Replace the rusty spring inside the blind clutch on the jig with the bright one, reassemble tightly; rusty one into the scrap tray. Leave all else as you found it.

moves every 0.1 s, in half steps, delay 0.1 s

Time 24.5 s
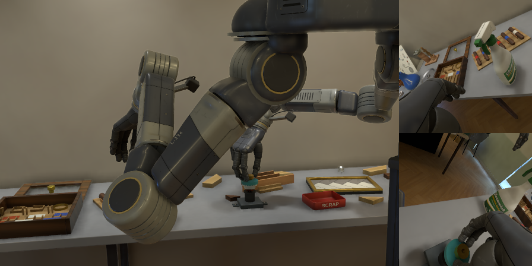C511 R536600586501600500414501449028t515525624i524568626m506568626r490541563l478540558e628551574 L467567510500600500559500419096t515512623i521394624m504394625r487393622l472396602e476565429

R501498498499596502500e560520471
R501498498499592502500r500500502
R502498496500588500500r500500501
R499500497500588500500r500499501l501499501
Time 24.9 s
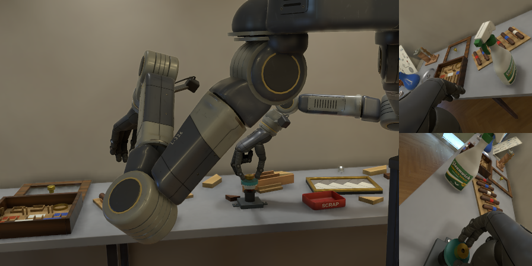C511 R536600585500600500401500517028t515525624i524568626m506568626r490541565l478540559e638556568 L467567510500600500559500419096t515512623i521394624m504394625r487393622l472396602e476566429

R498500499500592500500
R500498500501596498500
R502498501501600498500
R502500501501602498500
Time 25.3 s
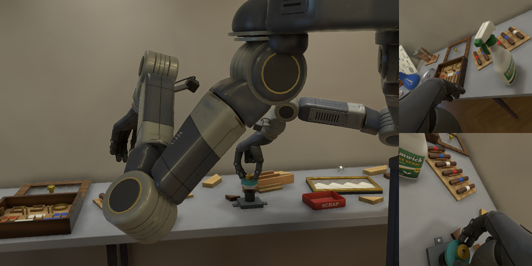C511 R536600585500600499436500577028t515525624i524568626m506568626r490540566l479539560e630566562 L467567510500600500559500419096t515512623i521394624m504394625r487393622l472396602e475565429

R502500501501602498500e409524495
R503500499501602498500
R503502499501602498500e397504498
R504502497499594497500
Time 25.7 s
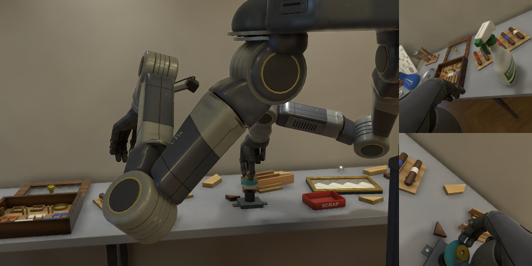C511 R536600586499600500508500600028t515525624i524568626m506568626r490540566l479539560e610570561 L467567510500600500559500419096t515512623i521394624m504394625r487393622l472396602e476565429

R503498499499558497500
R502500496499522497500
R504500497501504498500
hold
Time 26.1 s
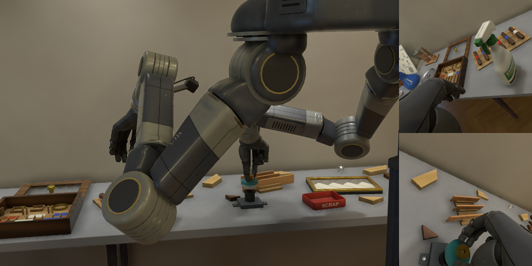C511 R536600585500600500534500594028t515525624i524568626m506568626r490540566l479539560e602570560 L467567510500600500559500419096t515512623i521394624m504394625r487393622l472396602e476565429

Rt500504500i500494500m501495500
R502500501t500505500
R504500502i500493500m500494500
R504500502500498500500t500502500i499493499m500494499
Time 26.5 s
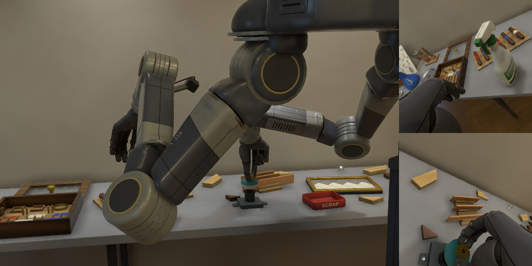C511 R536600585500600500533500594021t515528624i524563626m507564626r490540566l479539560e602570560 L467567510500600500559500419096t515512623i521394624m504394625r487393622l472396602e476565429

Rt500504499i499497499m500498499
R503500499500494500500t501512497i499495498m500496498r500501498l500501498
R502500496500488500500t502520494i498493497m499494497r500500497l501500497
R503500499500472500500t502520494i498491497m499493497
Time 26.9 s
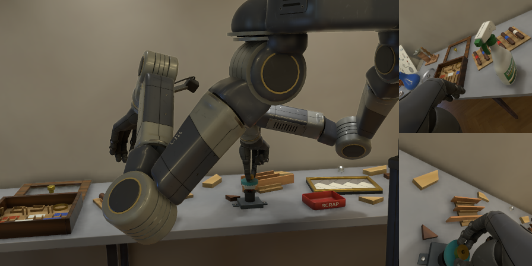C511 R536600586500600500530500595018t515528624i524562626m507562625r490540565l479539559e603570560 L467567510500600500559500419096t515512623i521394624m504394625r487393622l472396602e476565429

R503498499500452500500t501519494i498490497m500492497r500500497l501501497e548498507
R504498502500428500500m500492497r500500497l501501497
R502500501499410502500i499489497e591494505
R502498501499402502500r500500497l500500498
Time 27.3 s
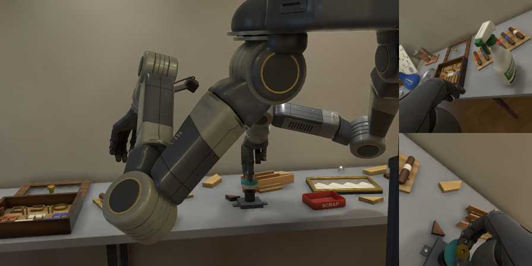C511 R536600586501600500487500599017t516529624i524562626m506562625r490540561l479540555e613570561 L467567510500600500559500419096t515512623i521394624m504394625r487393622l472396602e476565429

R502498501500400500500e590476506
R501498498500400500500t499519494r500501497l500500498
R503498499499402502500
R503500499499404502500e546444530
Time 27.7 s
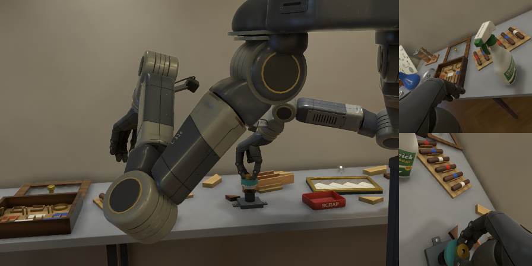C511 R536600585501600500423501564017t516530624i524561626m506562625r490541558l479540553e631565563 L467567510500600500559500419096t515512623i521394624m504394625r487393622l472396602e476565429

R503500499499408502500r500501499l500501499
R502498501499410502500
R502498501499412502500
R502498501500410500500t500518494r500501499l500501499
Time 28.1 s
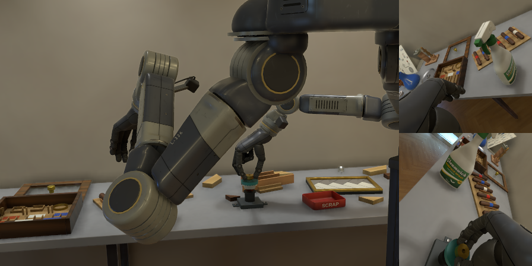C511 R536600585500600500400500492016t515530624i525561626m506562625r490542557l478541552e636552570 L467567510500600500559500419096t515512623i521394624m504394625r487393622l472396602e476566429

R502498501498406499500
R500498500498402499500
R500498500500400500500
R501498498499400502500e401464529
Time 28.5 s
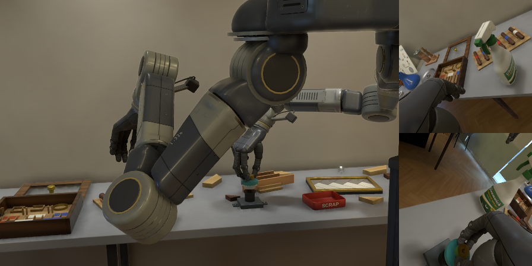C511 R536600586500600500424501435016t515530624i525562626m506562625r490542556l478542551e626549575 L467567510500600500559500419096t515512623i521394624m504394625r487393622l472396602e476565429

R501498498498400499500
R501498498498400499500
R501498498500400500500t499514496i498491497m500493498r499501499e392462500
R501498498502400501500t499513496i498492497m500494498
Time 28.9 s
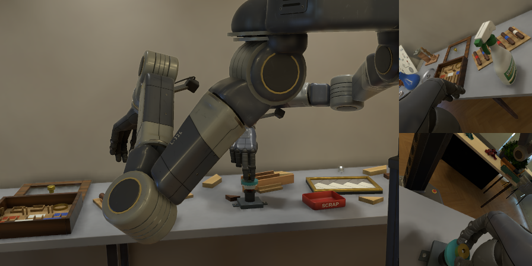C511 R536600586500600500499500400016t515530624i525561626m506562625r490543556l478542551e599540579 L467567510500600500559500419096t515512623i521394624m504394625r487393622l472396602e476566429

R503498499502400501500t499515496i498491497m500493498
R501498498500424500500t500517495i498490497m500492497
R501498498500464500500t500515496i498491497
R503498499500490500500t500517495i498490497
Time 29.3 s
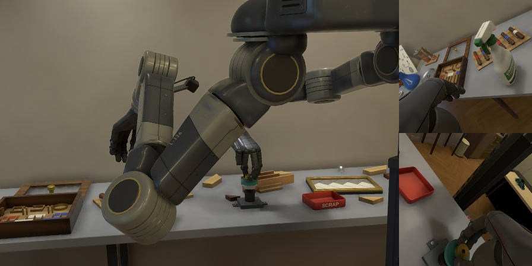C511 R536600586500600500550500413017t515530624i524561626m506562626r490543556l478542551e587536577 L467567510500600500559500419096t515512623i521394624m504394625r487393622l472396602e475566429

Rt500515495i498491497m500493497
Rt500513496i499492497m500494497
R501498498500502500500t500506499i499496499m500497499
R501498498500504500500t500500501i499500500m500500501
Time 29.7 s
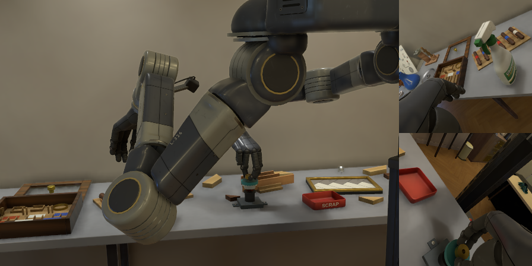C511 R536600586500600500551500414017t514529624i524561626m506563625r490543556l478542551e586536576 L467567510500600500559500419096t515512623i521394624m504394625r487393622l472396602e475566429

R501498498500514500500t500499500i500502500m500501500e506496501
R503500499502530501500t500498500i500502500m500503500
R503500499502554501500t500497499i500503499m500504499
R503500499500580500500t500496500i500506500m500504500r500499502l500499501e567522513
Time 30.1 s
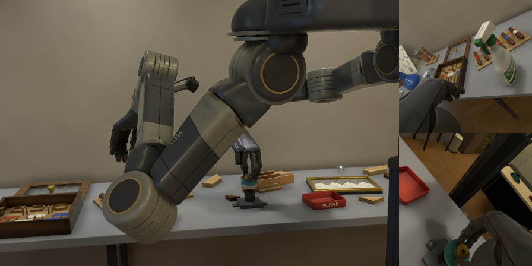C511 R536600585500600500536500407022t514527625i524564626m506565626r490543556l478542551e588536577 L467567510500600500559500419096t515512623i521394624m504394625r487393622l472396602e476565429

R503500499500596500500t500498500i500504500m500503500r501496503l501497503
R503498499500600500500m500501500r500498506l500499504
R503498499499600502500r500499504l501499503e605536494
R503498499499600502500t501501500r500500503l500501504
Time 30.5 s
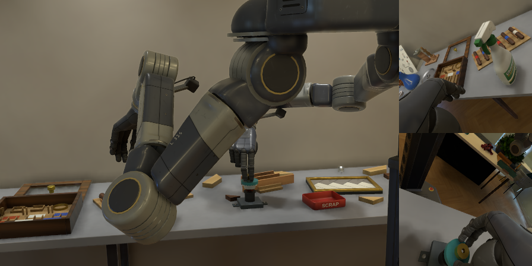C511 R536600586500600500457500410028t514525625i524568626m506568626r490540561l478540555e612544579 L467567510500600500559500419096t515512623i521394624m504394625r487393622l472396602e475566429

R504500497500602500500r500501504l501499504
R501500498500602500500l501499504e588528472
R501498498500598500500r500501503
R502498496499594502500r500500502e558530465
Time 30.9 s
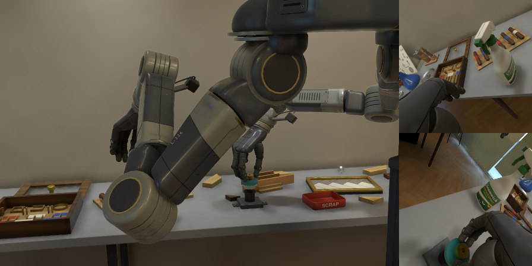C511 R536600586501600500407501464028t515525625i524568626m506568626r490541565l479539559e632550573 L467567510500600500559500419096t515512623i521394624m504394625r487393622l472396602e476565429

R500498496499592502500e538542460
R499498497500590500500r500499501
R500500500500588500500
R500500500500590500500
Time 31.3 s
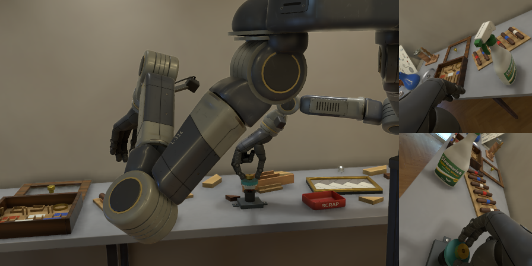C511 R536600585500600500405500531028t515526625i524568626m506568626r490540566l479539559e637558566 L467567510500600500559500419096t515512623i521394624m504394625r487393622l472396602e476565429

R500498500500596500500
R500498500501600498500
R502500501501600498500
R502500501501602498500e411524496
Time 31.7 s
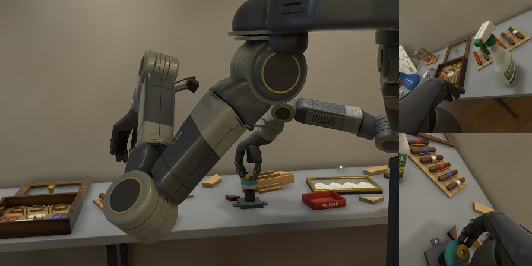C511 R536600585499600499450500587028t515526625i524568626m506568626r490540566l479539559e626569560 L467567510500600500559500419096t515512623i521394624m504394625r487393622l472396602e476565429

R503502499501602498500e405504511
R503500499502602496500
R502500501502598496500e402492503
R504500497499564497500
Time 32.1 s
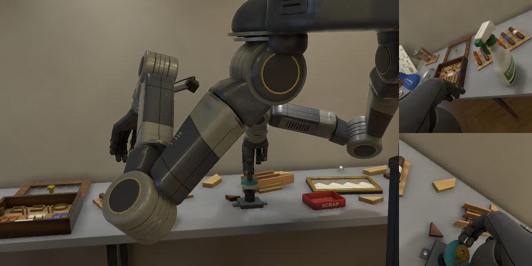C511 R536600586499600500523500597028t515526625i524568626m506568626r490540566l479539559e606569561 L467567510500600500559500419096t515512623i521394624m504394625r487393622l472396602e475565429

hold
hold
hold
Rt500504500i500495500m500496500
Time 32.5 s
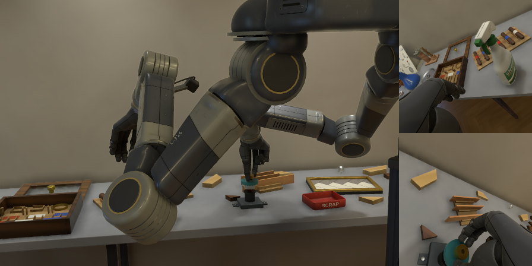C511 R536600586500600500533500594028t515526625i524568626m506568626r490540566l479539559e603569561 L467567510500600500559500419096t515512623i521394624m504394625r487393622l472396602e476565429

R500500500t500506500i500494500m500494500
Ri500493500
R501500498502498501500t500500499i499493500m500494500
R503500499502494501500m500499499
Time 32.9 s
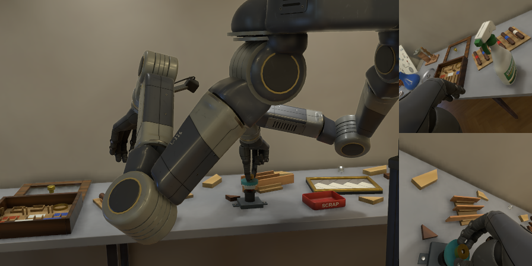C511 R536600585500600500532500595019t515528625i524562626m506563626r490540566l479539559e603569561 L467567510500600500559500419096t515512623i521394624m504394625r487393622l472396602e476565429

R503500499500488500500t501509498i499496498m500496498r500500499
R501500498500472500500t502517496i499494497m500494497r500500497l500500498
R501498498500452500500t501517496l501500497
R503498499500428500500t501515496r500500497e570498506
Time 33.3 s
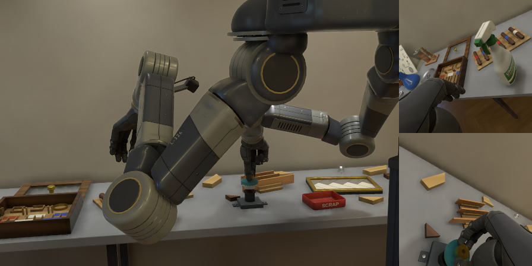C511 R536600585500600500511500599017t515530624i524562626m506562625r490540564l479539558e609570561 L467567510500600500559500419096t515512623i521394624m504394625r487393622l472396602e476565429

R502498501500410500500i499493498r500500497l501501497
R502498501500402500500t501515496r500500497e592484505
R502498501499402502500t501517495i498492497m499493497r500500497l500500498
R503498499499402502500t501519494i498491497m499492497r500500497l500500498e578462512
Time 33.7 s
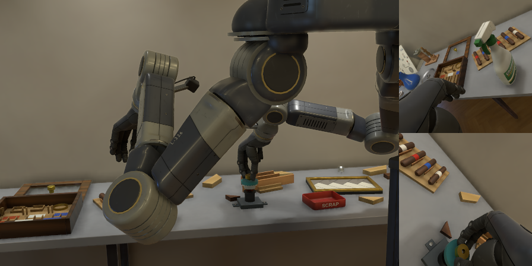C511 R536600585501600500443500582017t515530624i524561626m506562625r490540561l479539555e628567562 L467567510500600500559500419096t515512623i521394624m504394625r487393622l472396602e476566429

R501498498500402500500t501520494i498490497l500500498
R502498501500406500500t501519494r500501497l500501498
R502498501497412501500
R502498501497414501500l500501499
